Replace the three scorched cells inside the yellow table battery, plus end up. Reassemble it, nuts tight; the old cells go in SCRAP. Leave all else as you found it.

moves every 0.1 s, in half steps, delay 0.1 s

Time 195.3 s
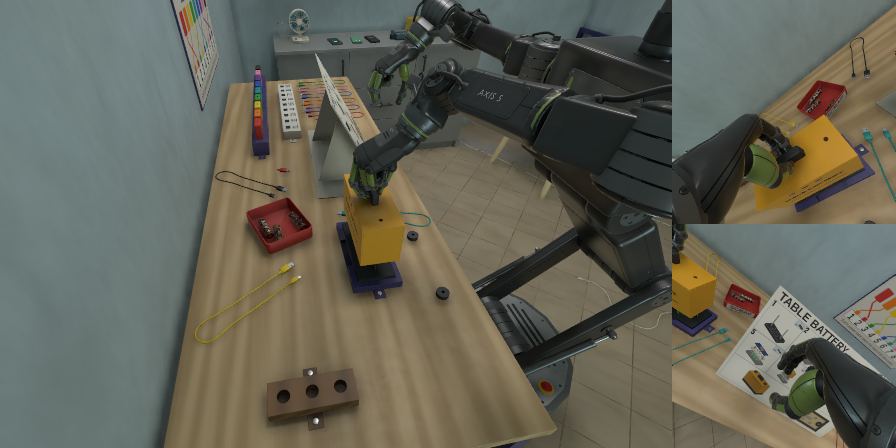C542 R533586466500600500402500482036t515521624i523572625m507572625r490540566l479539559e600559532 L515596381500600501599500515008t514466624i523443625m505443625r490457556l480462554e572539313

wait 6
L502496498
hold
hold
hold
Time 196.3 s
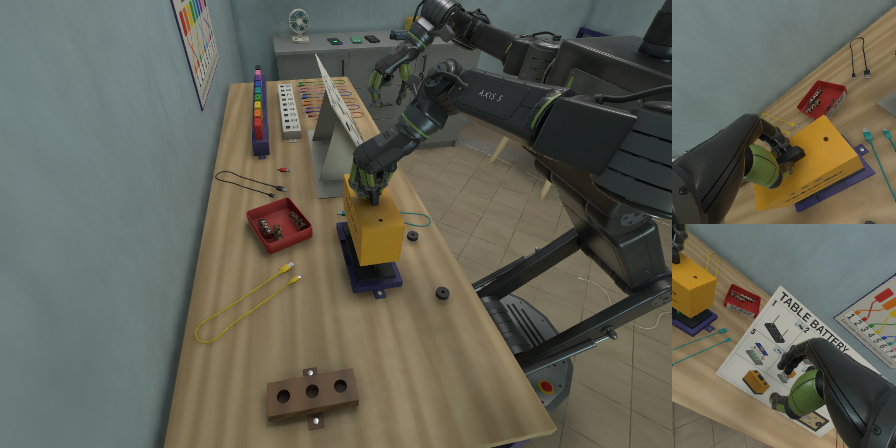C542 R533586466500600500402500482036t515521624i523572625m507572625r490540566l479539559e600559532 L515596380500600501599500515008t514466624i523443625m505443625r490457556l480462554e572539313

L504496498
hold
hold
L502496498
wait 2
L502500502500498502500
L500504504498498504500
L502506502
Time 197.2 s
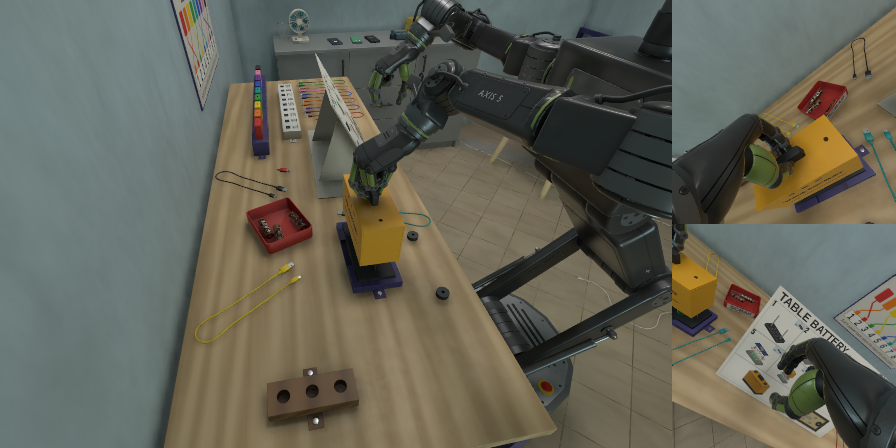C542 R533586466500600500402500482036t515521624i523572625m507572625r490540566l479539559e600559532 L515596381499600501599501516008t514466624i523443625m505443625r490457556l480462554e572539313

L502504500
L502504498
L502506498
L504506498
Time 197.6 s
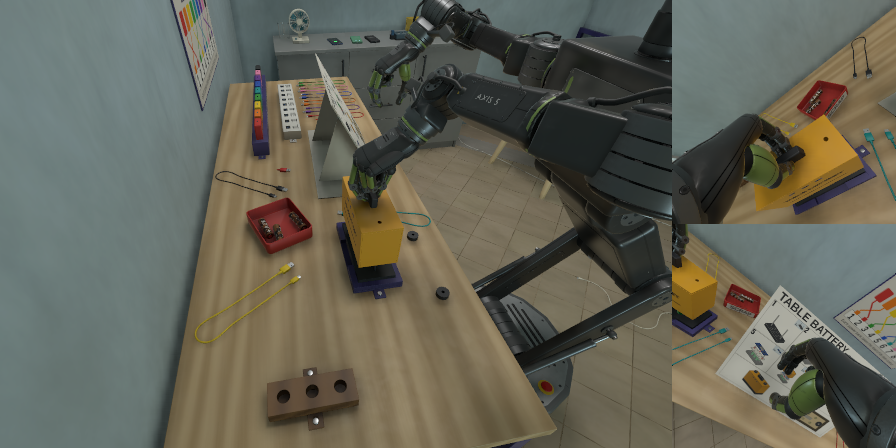C542 R533586466500600500402500482036t515521624i523572625m507572625r490540566l479540559e600559532 L515598381498600500599502516008t514466624i523443625m505443625r490457556l480462554e572540314

L504508498
L502508498
L502508498
L502508498
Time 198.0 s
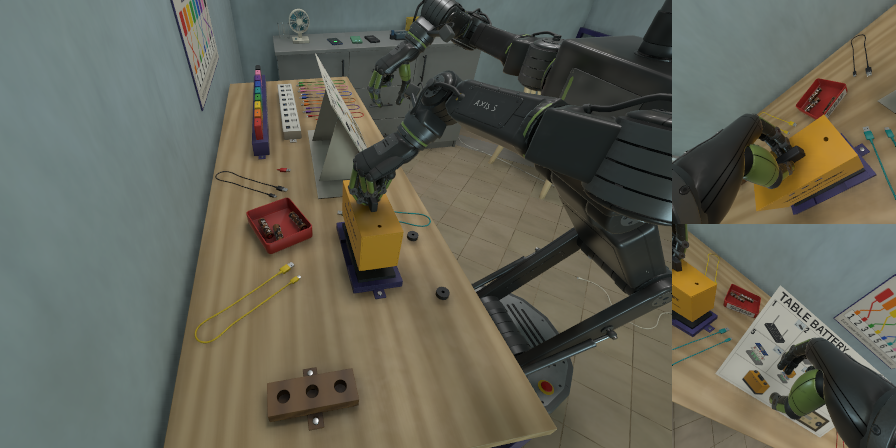C542 R533586466500600500402500482036t515521624i523572625m507572625r490540566l479539559e600559532 L515601381498600501599502516008t514466624i523443625m505443625r490457556l480462554e571541314

L502508500
L502508500
L502508498
L504508498
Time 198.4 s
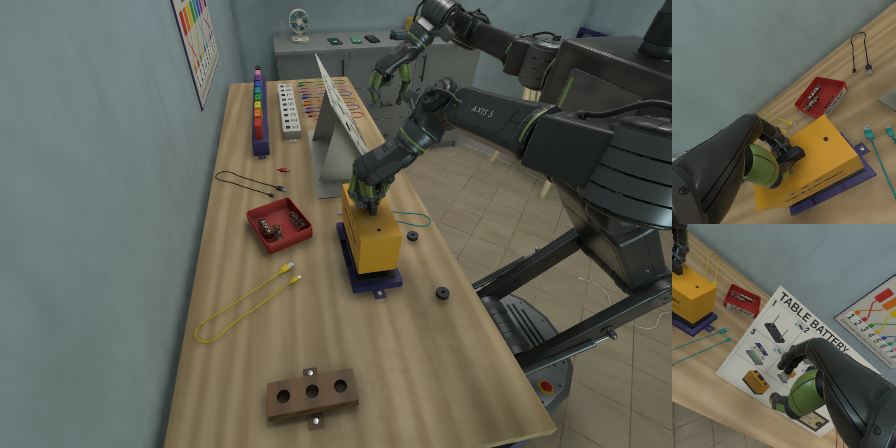C542 R533586466500600500402500482036t515521624i523572625m507572625r490540566l479540559e600559532 L515603381498600500599502516008t514466624i523443625m505443625r490457556l480462554e571543314

L504508498
L502508500
L502508500
L502508498e498498504
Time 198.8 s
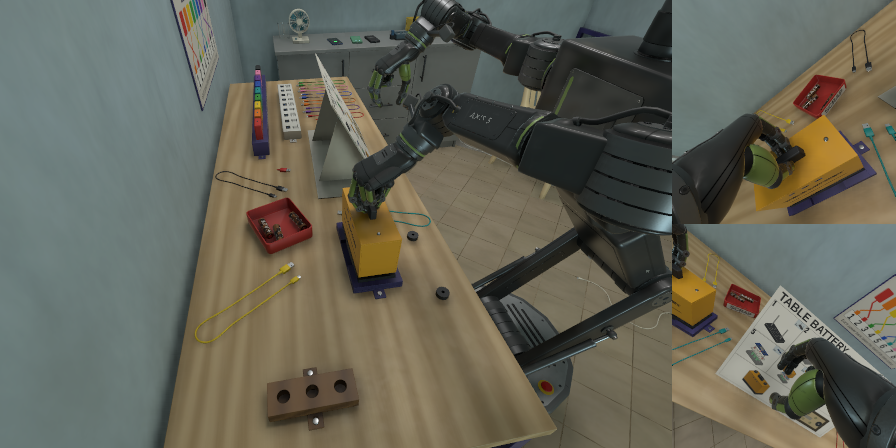C542 R533586466500600500402500482036t515521624i523572625m507572625r490540566l479540559e600559532 L515606381498600500599502516008t514466624i523443625m505443625r490457556l480462554e570545314

L502506498
L502504498
L504506500
hold
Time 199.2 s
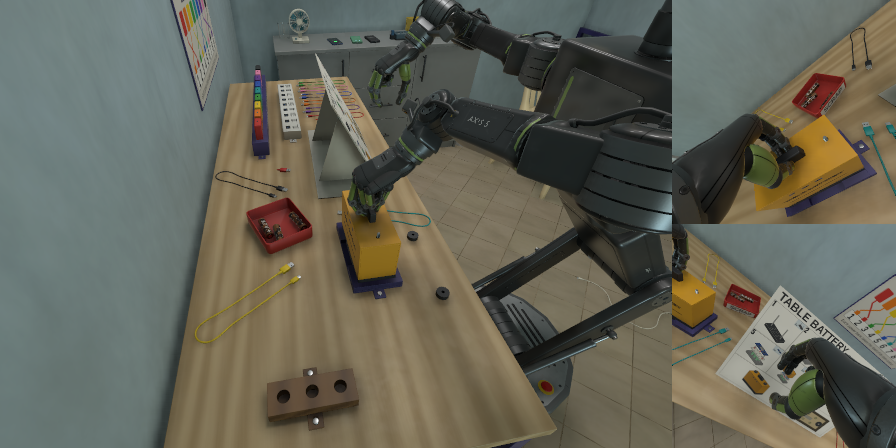C542 R533586466500600500402500482036t515521624i523572625m507572625r490540566l479540559e600559532 L515608381498600500599502516008t514466624i523443625m505443625r490457556l480462554e570544314

L502496498
L502496498
hold
hold
hold
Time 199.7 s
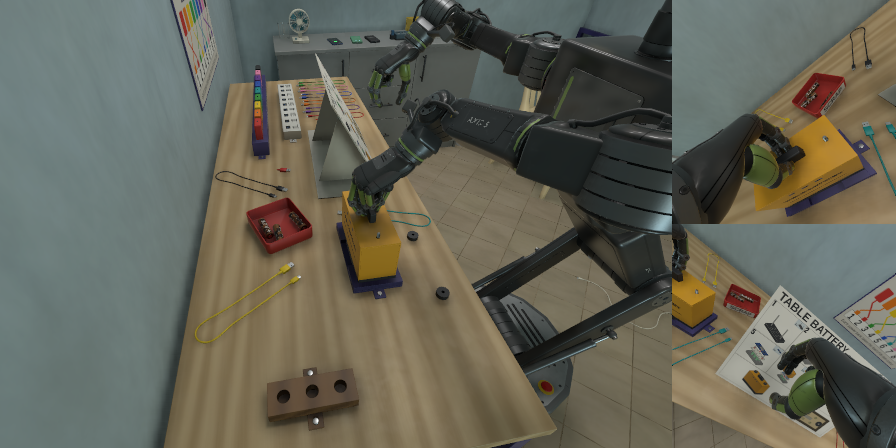C542 R533586466500600500402500482036t515521624i523572625m507572625r490540566l479539559e600559532 L515608381498600500599502516008t514466624i523443625m505443625r490457556l480462554e570545314

hold
R505506484500496500500 Lt502477491i498513495m500511495l500500501
R509518463500492500500 Lt501491497i499505498m500504498l500500501
R512532439500486500500 L502498498t500501500i500499500m500499500l501500500
R513544421500482500500 Lt500503500i500497500m500497500l501500500
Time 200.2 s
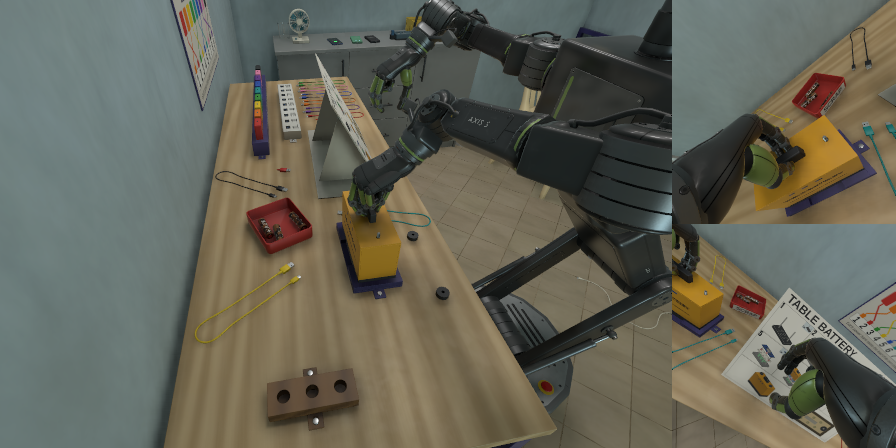C542 R534590459500600500403500476036t515521624i523572625m507572625r490540566l479539559e595559530 L515608381498600500599502516010t514467624i523442625m505442625r490457556l479462554e570545314

R515552404500478500500 Lt500504500i500495500m500495500
R518558394500474500500 L502496500t500512500i500486500m500486500r500501502l500500502
R518560392500474500500 L502484500m501488500r500502506l500500503
R518562392500474502500e417528445 L506468497t501506500i501492500r500501505
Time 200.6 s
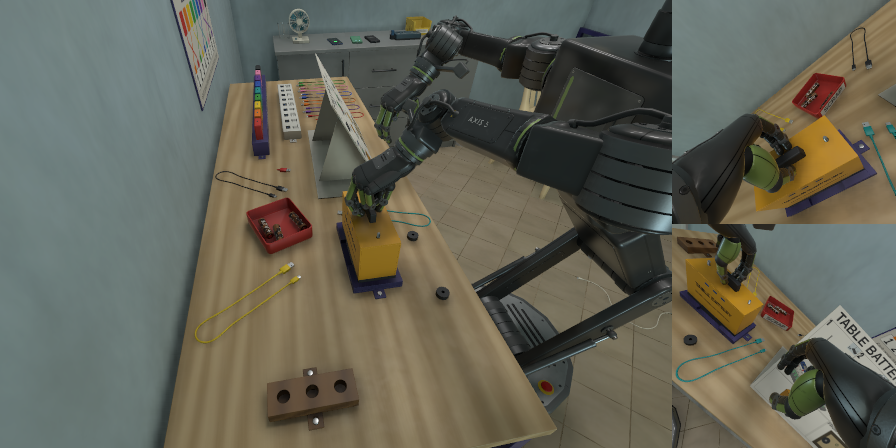C542 R537603437500600500409500459036t515521624i523572625m507572625r490540566l479540559e579564522 L515606381498600500599502516033t514478624i523430625m505430625r490459558l479462556e570544315

R520560392500474502500e418534435 L513458491500504500500l500500502
R520560392500474500500e421538423 L526456480500510500500r500500502
R520562390500474500500 L551472461500522500500r500500502l500500501
R518558392498474502500 L573490443500532500500r500500502l500500501
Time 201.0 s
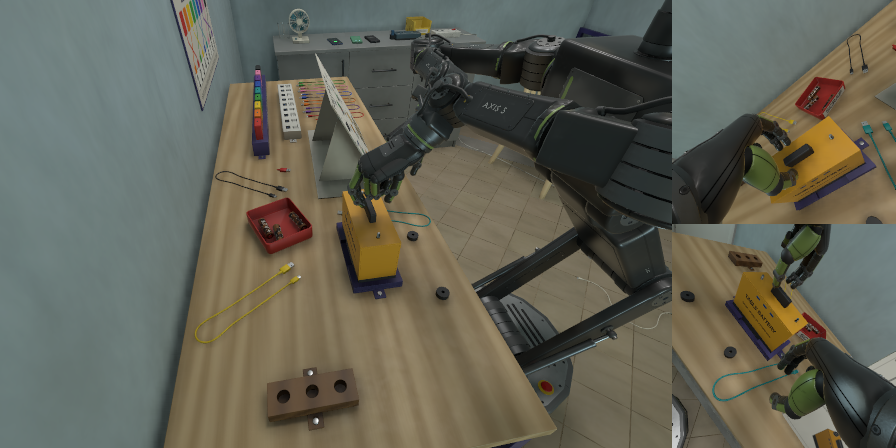C542 R541615417500600500417500444036t515521624i523572625m507572625r490540566l479540559e565569510 L518599378498600500599502511036t515479624i524428625m506428625r490459562l479462558e573541311

R517554402498476500500 L588516430500538498500r500500502l500499501
R514548416500480500500 L594534427498542498500r500500502e585524398
R510534439500486500500 L592552429498542498500l500499501
R508520461498490500500 L587564436500538498500r500501502
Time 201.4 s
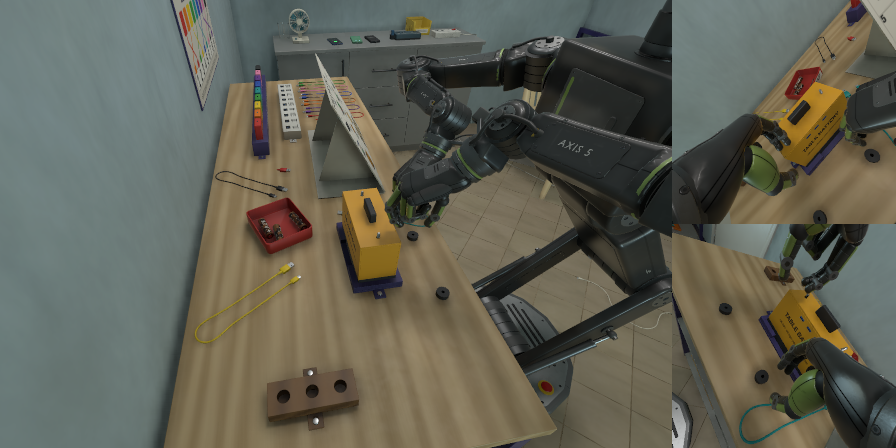C542 R544626397500600500428500431036t515521624i523572625m507572625r490540566l479540559e554579493 L537604364498600500598502482036t515479624i524428625m506428625r490459565l478461559e588543291

R505508484 L573578447500532498500
L556584459500526498500
R500498502 L536576475500516498500
L519562486500508500500e517526490
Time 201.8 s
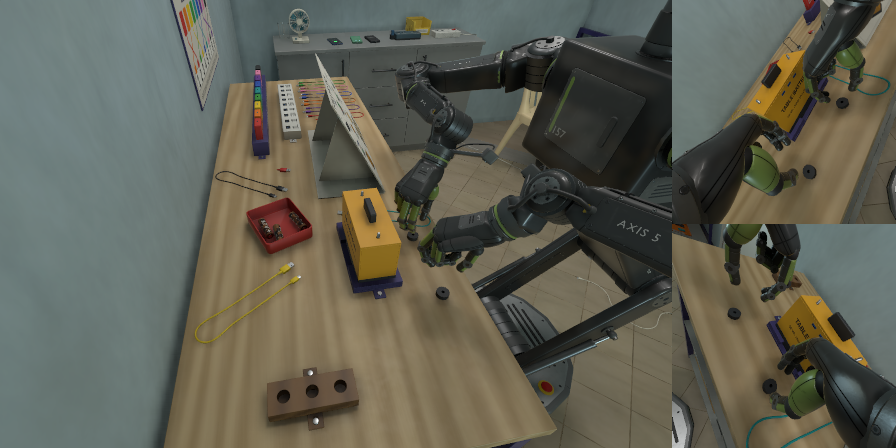C542 R545628393500600500430500429036t515521624i523572625m507572625r490540566l479540559e553581489 L552623352500600501592501460036t515479624i524428625m506428625r490460566l478461560e608557275

L508540495
L504520500
L502506502
hold
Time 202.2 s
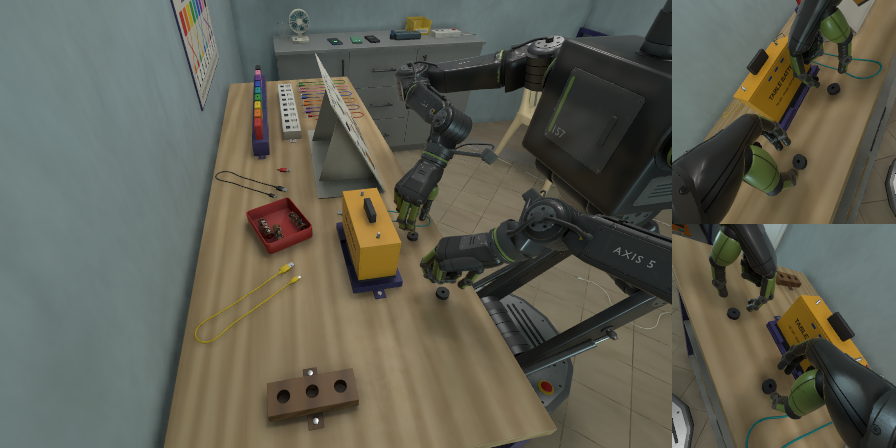C542 R545628393500600499430500429036t515521624i523572625m507572625r490540566l479540559e553581489 L553629352499600501591501459036t515479624i524428625m506428625r490460566l478461560e608559275

hold
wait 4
R500500504 L500498504
hold
hold
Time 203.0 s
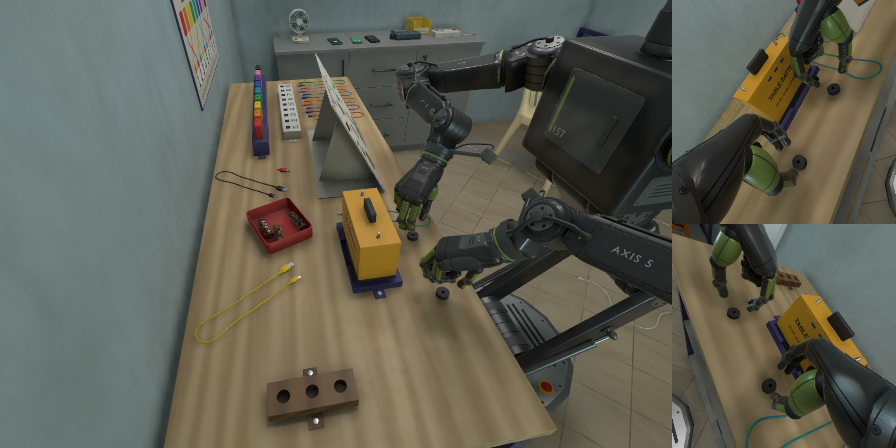C542 R545628393500600499430500429036t515521624i523572625m507572625r490540566l479540559e553581489 L552629352499600501591501459036t515479624i524428625m506428625r490460566l478461560e608559275

hold
R502510502 L502512500
R502524502 L502526500
R500538502e504514502 L502538502
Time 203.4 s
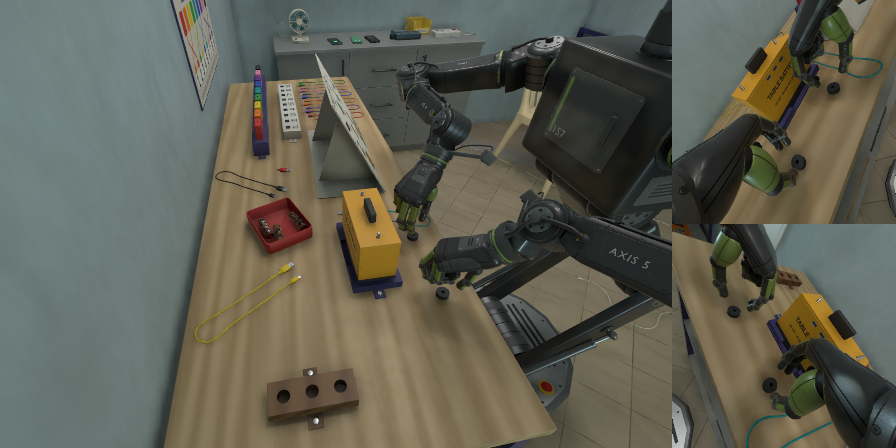C542 R545631393500600499430500429036t515521624i523572625m507572625r490540566l479540559e554583489 L553632352500600501591501459036t515479624i524428625m506428625r490460566l478461560e607560275

R500542502 L502540502
R500534504 L502534502
R502520502 L502520502
R500510502 L502508502
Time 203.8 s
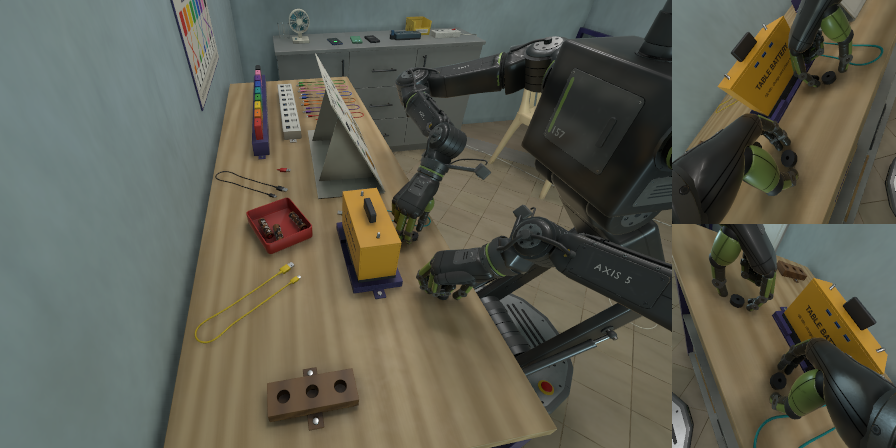C542 R544638394500600499430500429036t515521624i523572625m507572625r490540566l479540559e555586489 L553639352500600501591501459036t515479624i524428625m506428625r490460566l478461560e606565276

hold
hold
Rt500504500i500495500m500496500 Lt500495500i500505500m500504500
Ri500491500 Lt500491500
Rt500504500i500496500m500496500 Lt500495501i500505500m500504501
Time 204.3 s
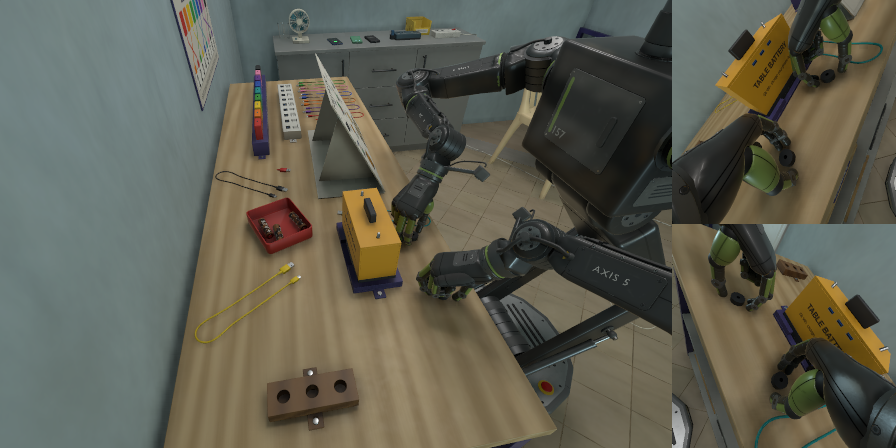C542 R544639394500600499430500429034t515522624i523571625m507571625r490540566l479540559e555586489 L553639352499600501591501459034t515478624i524429625m506429625r490460566l478461560e606565276

R502498502t500503500i500495500m500496500 Lt500497500i500506500m500504500
Rt500503500m500496500 Lt500497500m500505500
Rt500503500m500496500 Lt500496499i499502499m500503499
Rt500507499i500496499 Lt501483495i499507497m500507497r500499498l501500498
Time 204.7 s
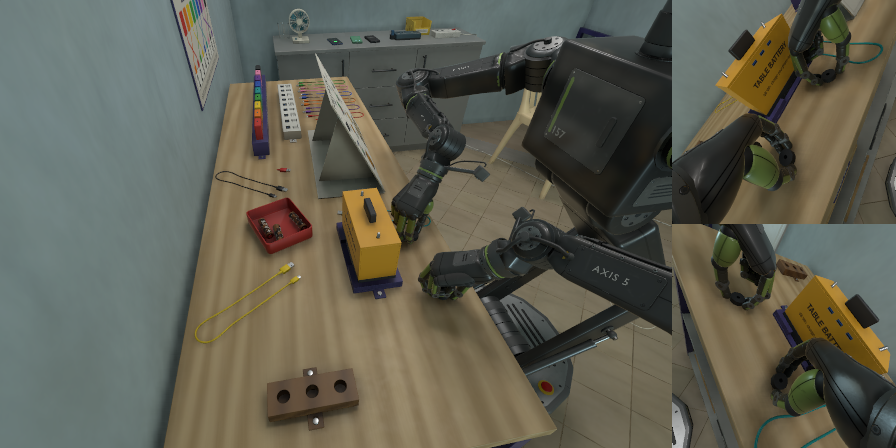C542 R544639394500600499430500429024t515526624i524565626m507566625r490540566l479540559e555586490 L553639352499600501591501459022t515472624i524436626m506434625r490460566l478461560e606565276

Rt502524492i498488496m499491496r500500498l500500498 Lt503472489i498513495m500512494r500500497
Rt504537483i497481492m499484492r500500497 Lt503472489i498514496m500513495r500500497l501500497
Rt504532486i497482493m499485493r500500497l500500497 Lm499513495r500500497
Rt504529488i497481493r500500497 Lt502475490r500500497l500500498
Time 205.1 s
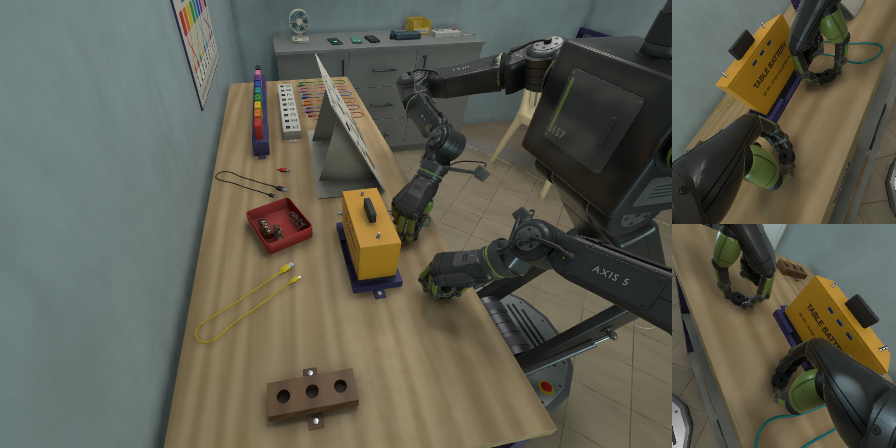C542 R544639394500600499430500429018t515531623i524564625m507563624r490540564l479540558e555586490 L553639352499600501591501459017t515468623i524436625m506435625r490460563l479461557e606565276

Rt503521493i498485496m499491497r500500497l501501498 Lt502477492i498513496m500512495r500500497l500500498
Rt504513496i499489497m500500501r500500497l501501498 Lt502480493i498511496m501510496r500500497l500499498
Rt503510497i499491497m500501501r500500497l500501498 Lt501483495i498509497m500509497r500500497l500499498
R502496500t503507499i498492498m500502501l500500498 Lt501485495i498507497m500507497l500499498
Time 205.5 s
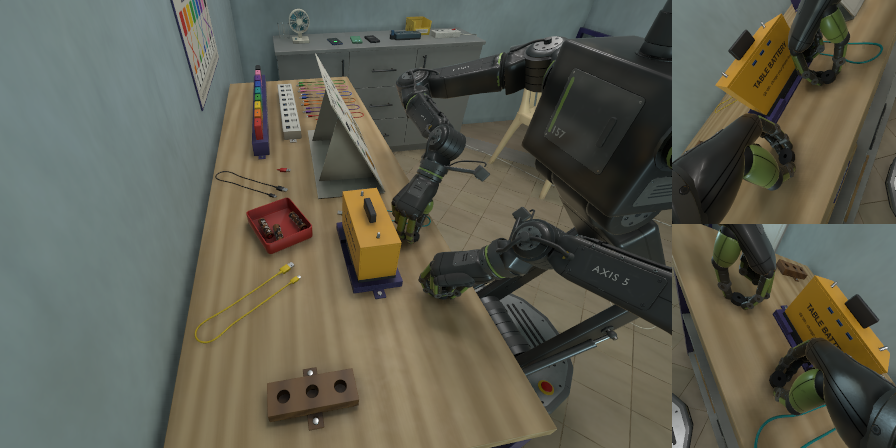C542 R544638394500600499430500429016t514531623i524564626m506560624r490540560l479541555e555586490 L553639352499600501591501459017t515469624i524437625m506436625r491460559l479460554e606565276

R502484500t502504499i498493498r500501497l500500498 L502486502t501487496i499506498m500506498r499499498l500499498
R502466500t502504499m500502500l500501498 L500468502t501488497m500505498l500499498
R500438502t502504499 L496442502t501486496i499508498m500507497
R496414502t501503499r499502500e492476501 L490422503t501483495i498509498m500508497r500499499e500450500
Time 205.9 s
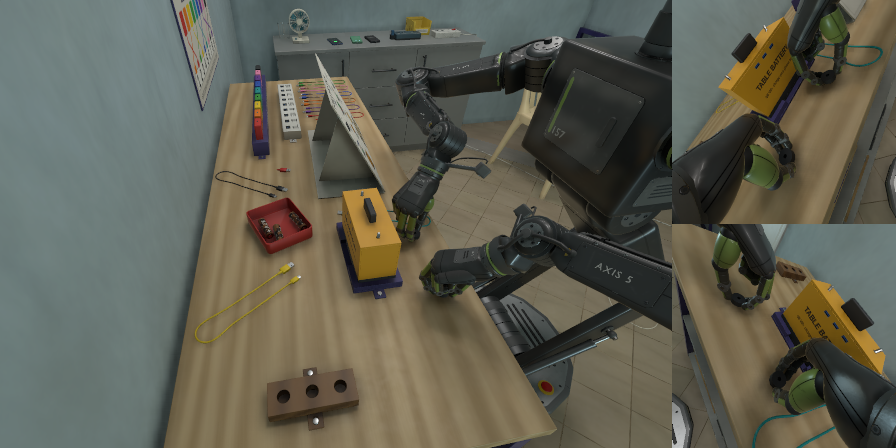C542 R544635394500600499430500429018t515530624i524564626m506561624r490541557l479541552e554585489 L553636352499600501591501459018t515469624i524436625m506435625r490459557l478459552e607564276

R486394503t501504499e484438497 L476404506m500509497
R478386506t502507499m500498500e482416502 L461398512498502498500r500498499
R459386510t502512497i499492498m500497499r500501499 L441402517t501484495m500508497
R441398513500500500500t502509498i499493498m500498499 L424412521t501486496i499508498
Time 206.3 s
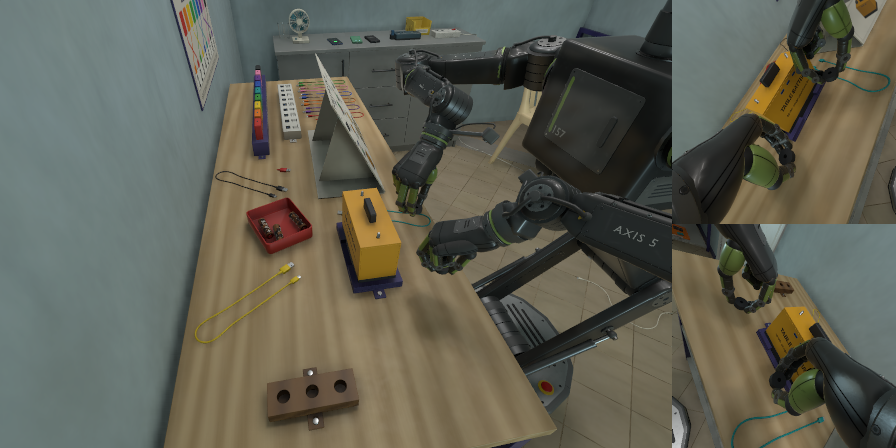C542 R541614394500600500430500429019t515529624i523563625m506562624r490542557l478542552e551572490 L547617353500600500591501459018t515469624i524436625m506436625r490458556l478458551e605552277

R417426516i499492498m500499500l500500499 L410430524t501487497i499507498m500507498
R403458519t502507499 L404446525t501488497m500506498
R403492519 L412470522t501488497i499506498
R413512518t502509498 L427492519t500490497i499505498m500505498
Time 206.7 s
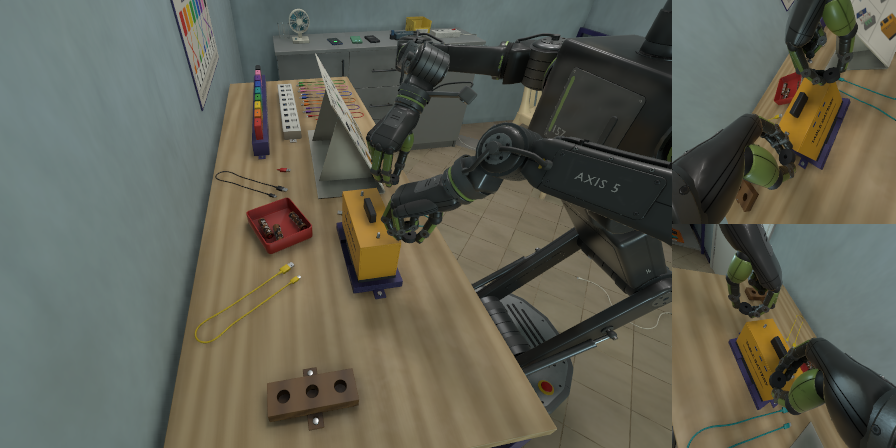C542 R522599398500600500430500429018t515529624i524564626m506560624r490543556l478542551e551564491 L526601358500600500591500458018t515470624i524437625m506436625r490457556l478458551e591543288

R441520513 L457508512t500492498i499504499m500504499
R465516507t502509498i499493498e500504500 L480514506
R486508503t502508498 L496508500
Rt501504499i499495498m500501500 Lm500504498
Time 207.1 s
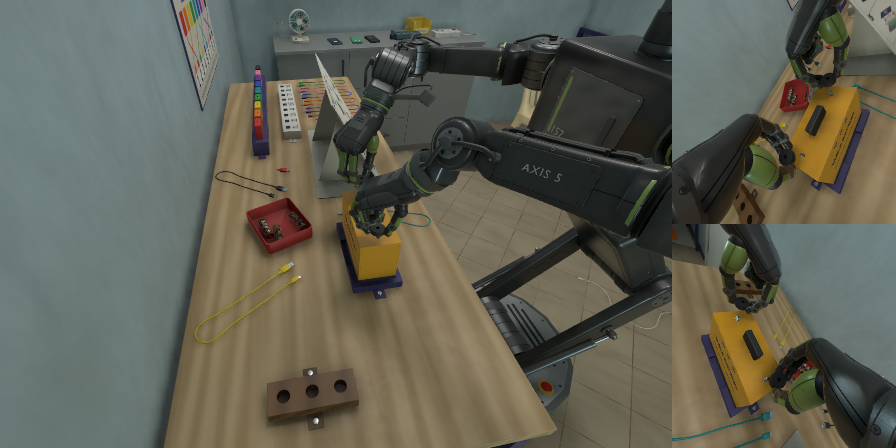C542 R510602400501600500430501429018t515529624i524564626m506560624r490543556l478542551e551566490 L517603361500600500591500458019t515470624i524436625m506435626r490457556l478458551e587545291

R502498500500500502500t501503500i499495499m500502501r500499502l501499502 Lt501493498i499504499
Rr500499503l501499503
Rt501504499r500499503
Lt500490497i499505498
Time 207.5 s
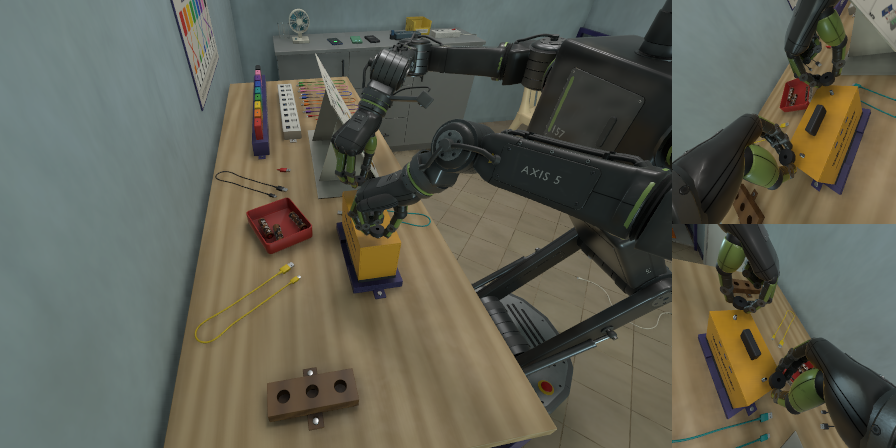C542 R509603400500600500430500429020t515528625i524563626m506562625r490542559l479541553e551566490 L517603360500600500591500458019t515470624i524436625m506435625r490457556l478458551e587545291

Lt501488497i499506498m500505498
Lt501487496m500506498
Lt501485495i499507498m500507497
hold
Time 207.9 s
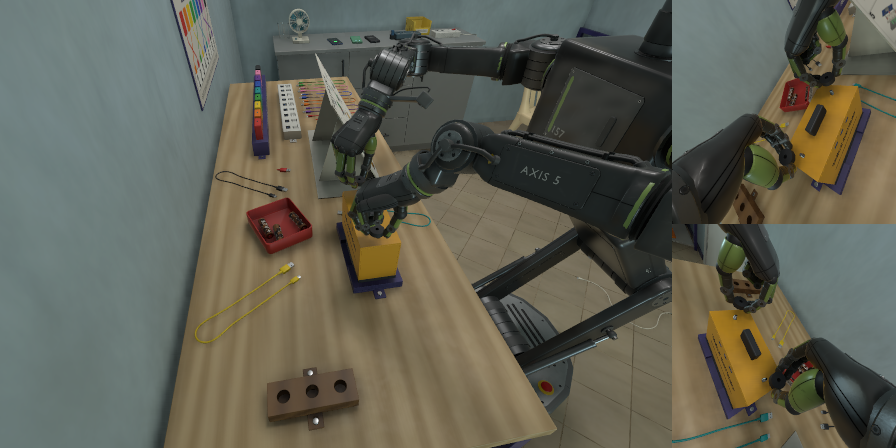C542 R509603400500600500430500429020t515528624i524563626m506562625r490542560l479541554e551566490 L517603360500600500591500458019t515470624i524437625m506435625r490457556l478458551e587545291

Lt501485495i498508498m500508497
hold
hold
hold
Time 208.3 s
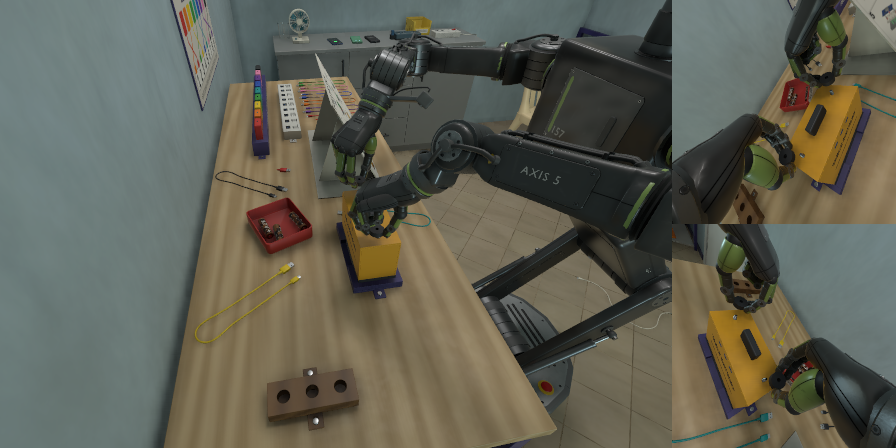C542 R509603400500600500430500429020t515528624i524563626m506562625r490542560l479541554e551566490 L517603360500600500591500458018t515469624i524436625m506436625r490457556l478458551e587545291

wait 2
R504500498 L502500502
R506504495 L505502506e497492506
R507506493 L507502509t501486496m500507498e495496507
R508502495 L507498511e495498507
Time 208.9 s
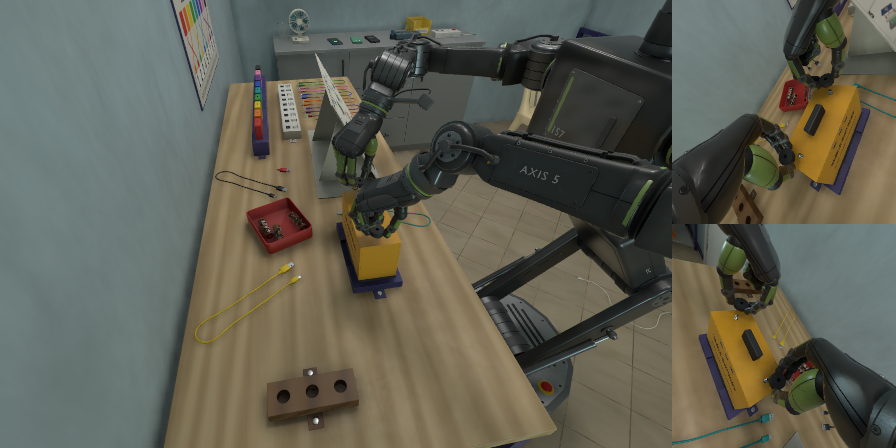C542 R510603399500600500430500429020t515528624i524563626m506562625r490542560l479541554e551566490 L517604361500600500591500458018t515469624i524436625m506436625r490457556l478458551e587544291

R508500495 L507500511
R508500495 L507500511500500500500
R507500493 L507502509t501487496i499507498
R506504495 L507504507
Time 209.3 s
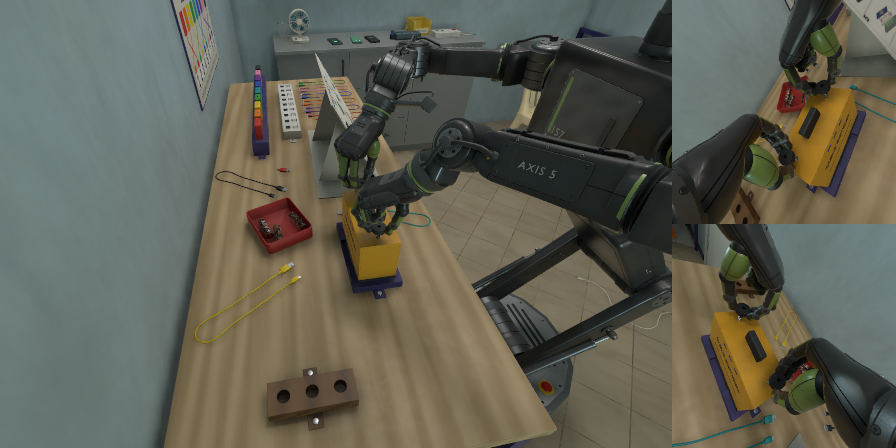C542 R511604398500600500430500429020t515528624i524563626m506562625r490542560l479541554e550567489 L519605364500600500591500458018t515469624i524436625m506435625r490457556l478458551e586544292

R504506498 L505504506t501488497
R502506500 L502504504m500506498
R500504500 L500506500i499506498
R500506500 L500506500
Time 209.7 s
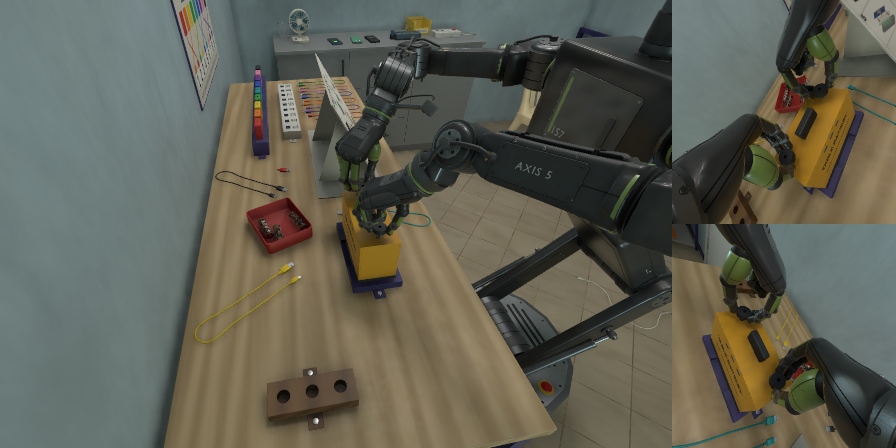C542 R511606398500600500430500429020t515528624i524563626m506562625r490542560l479541554e550567489 L519606364500600500591500458018t515470624i524437625m506436625r490457556l478458551e586544293

R502506500 L502504500t501488497
R504506500 L502506500t501489497
R502504500 L502506500i499505499
R502502500 L502504500
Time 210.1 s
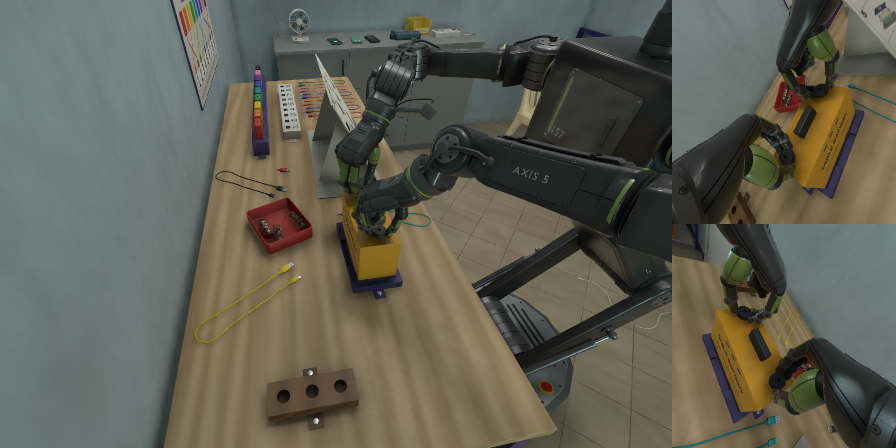C542 R511607398500600500430500429020t515528624i524563626m506562625r490542560l479541554e550568489 L519608364500600500591500458018t515470624i524437625m506436625r490457556l478458551e585546293

hold
Lt501489497m500505498
Lt501490497
Rt502504499i500496499r500500501l500500501 Lt501491498i499504499m500504499
Rt501502500i500498500 Lt500496499i499502499m500502499
Rt500499500i500501500r500500499l500500499 Lt500501500i500499500m500499500
Rt500497500i500503500m500503500r500500499l500500499 Lt500502500i500497500m500497500
Rt500495500i500505500m500505500 Lt500504500i500495500m500495500
Rt500494500i500508500m500508500r500500502l500500502 Lt500506500i500493500m500493500r500501502l500501502
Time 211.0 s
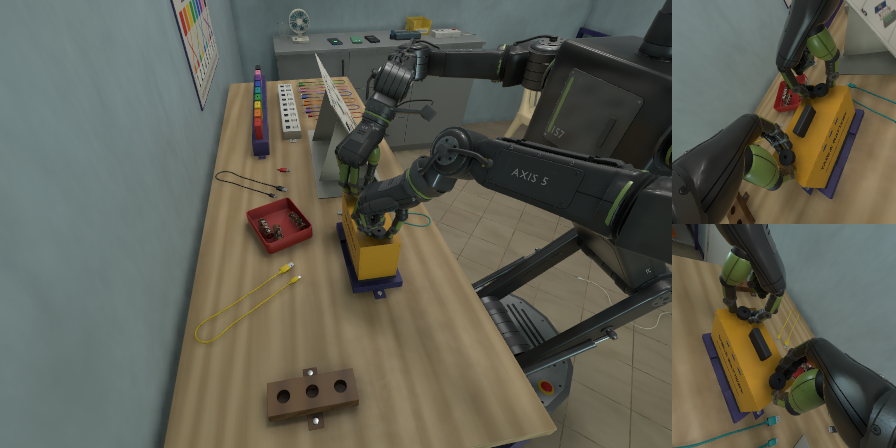C542 R511607397500600500430500429024t515525624i524565626m506564625r490542559l478541554e550568489 L519608364500600500591500458023t515472624i524434625m506433625r490457556l478458551e585546293

Rt500497500i500506500r500500503l501499504 Lm500496500r500501504l500501503
Rr500500503 Ll501503504
Rt500501500l501499503 Lr500501506l501501505
Ri500499499m500501500r500500502l500500502 Li499500500
